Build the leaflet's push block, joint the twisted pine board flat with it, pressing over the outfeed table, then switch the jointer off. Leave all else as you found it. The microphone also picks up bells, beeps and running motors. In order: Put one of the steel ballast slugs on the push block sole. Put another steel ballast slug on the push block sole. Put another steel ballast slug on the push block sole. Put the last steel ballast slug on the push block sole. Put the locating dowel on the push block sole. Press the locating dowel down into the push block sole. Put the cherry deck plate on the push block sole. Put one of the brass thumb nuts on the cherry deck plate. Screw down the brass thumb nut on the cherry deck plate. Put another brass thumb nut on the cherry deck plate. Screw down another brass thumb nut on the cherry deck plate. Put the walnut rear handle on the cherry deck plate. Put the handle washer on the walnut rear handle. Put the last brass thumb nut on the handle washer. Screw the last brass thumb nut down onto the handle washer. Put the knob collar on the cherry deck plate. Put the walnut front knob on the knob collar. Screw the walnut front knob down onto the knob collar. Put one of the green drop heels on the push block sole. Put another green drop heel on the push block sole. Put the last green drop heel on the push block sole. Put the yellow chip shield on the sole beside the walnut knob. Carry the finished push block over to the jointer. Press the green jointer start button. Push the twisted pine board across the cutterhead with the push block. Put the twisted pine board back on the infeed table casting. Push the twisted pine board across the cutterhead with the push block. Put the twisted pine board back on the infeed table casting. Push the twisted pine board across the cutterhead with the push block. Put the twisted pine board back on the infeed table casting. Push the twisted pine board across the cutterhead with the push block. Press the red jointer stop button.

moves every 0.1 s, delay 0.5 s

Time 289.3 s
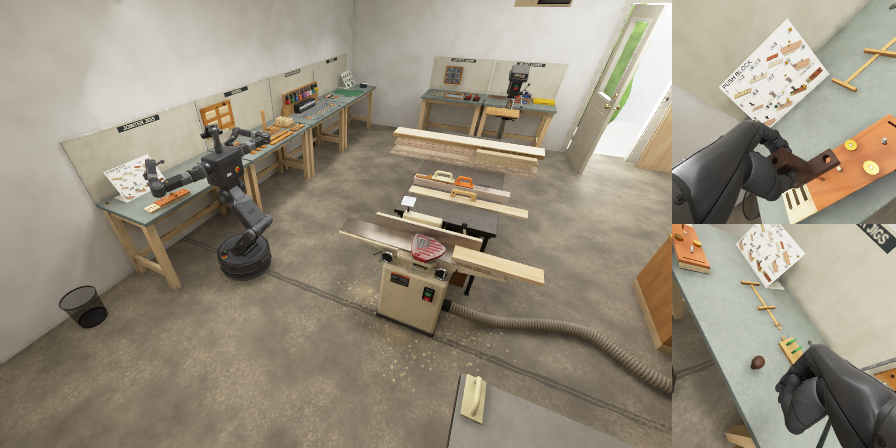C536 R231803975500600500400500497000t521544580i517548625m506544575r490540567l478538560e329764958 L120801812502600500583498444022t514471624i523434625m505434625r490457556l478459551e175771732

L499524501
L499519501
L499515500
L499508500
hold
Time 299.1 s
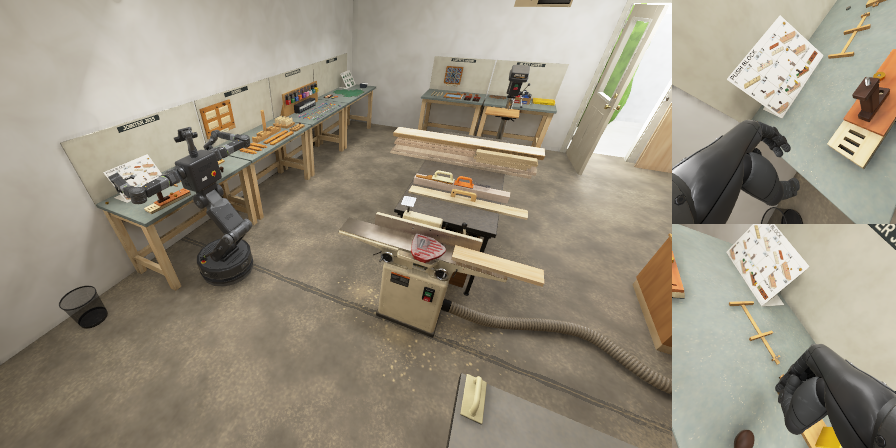C536 R186802957500600500400500497000t521544580i517548625m506544575r490540567l478538560e284764940 L088804766500600500557500418040t515481624i524426625m506426625r490460566l479461559e160763697

Rt495452538i499549498l501501500
Rt496449520i500537495
hold
Rt499484498
hold
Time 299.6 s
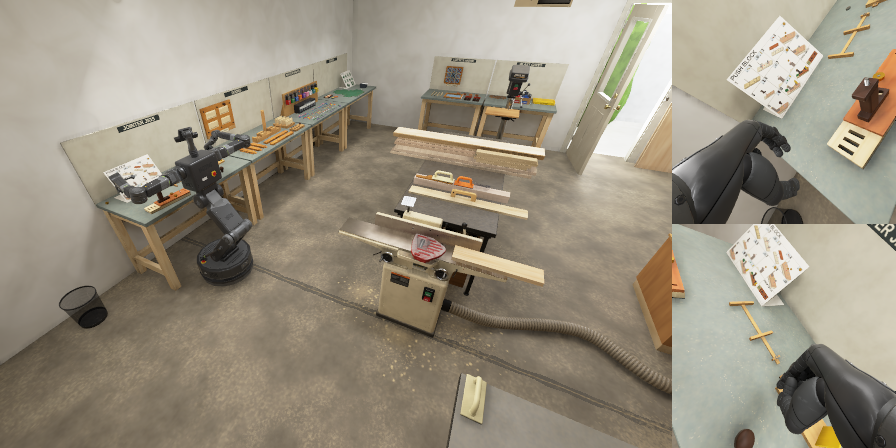C536 R186802957500600500400500497000t520544594i515561628m506544575r490540567l478538560e284764940 L088803766500600500557500418040t515481624i524426625m506426625r490460566l479461559e160763697

hold
R491506502500502500500t500505501i500499500
R482514504500505500500t500511502i500494502
R471523506500508501500t500514501i500489501
R464530507500510501500t500512498i500485499
R460533508500511501500t500510493i500488496
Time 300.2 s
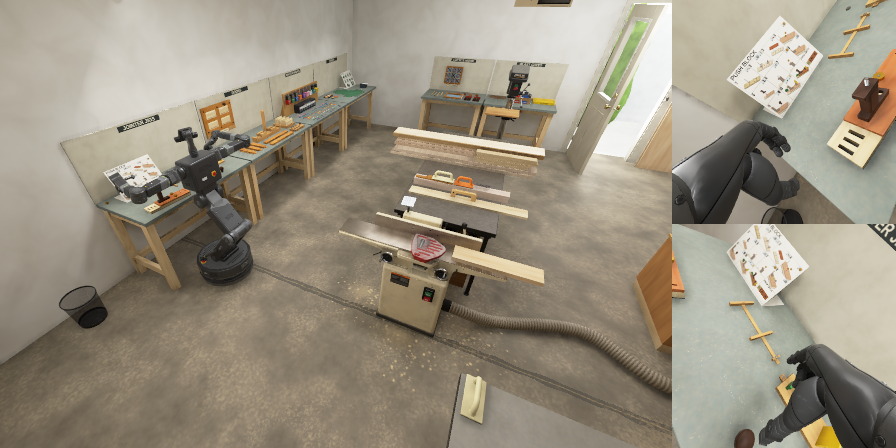C536 R186802957500600500400500497072t515488623i515606624m506544575r490540567l479539560e284764940 L088803766500600500557500418040t515481624i524426625m506426625r490460566l479461559e160763697

R459534508500512501500t500510486i500490489
R458534508501513501500t501510485i501488484
R457535508501513501500t501510488i501489487
R457535508501512502500t502512494i502490493
R458534508501512502500t501510498i501491499
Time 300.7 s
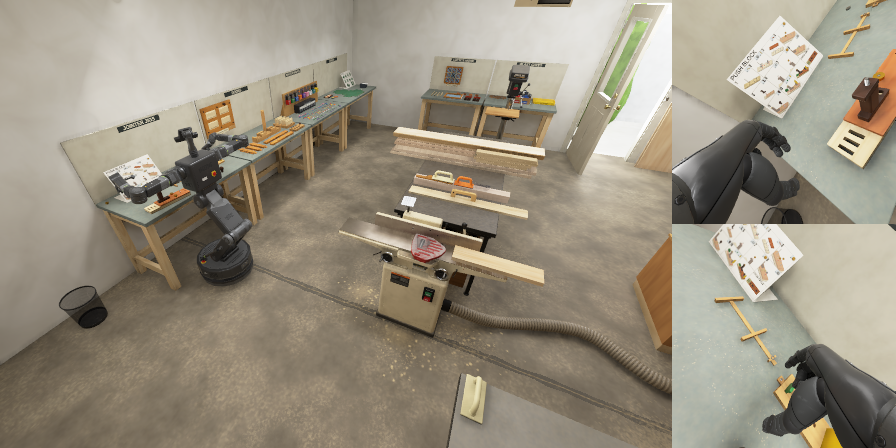C536 R177811959499600499400499507051t515502624i515593625m506544575r490540567l479539560e277765945 L088803766500600500557500418040t515481624i524426625m506426625r490460566l479461559e160763697

R459534508501512501500t501511500i501488500
R461532508501512501500i501495500
R468527507501510501500i501494500e466515502
R477519505501507501500t500503500e474508501
R487509503501504501500t499495499i500496499m500500499r500500499l500500499e486504500
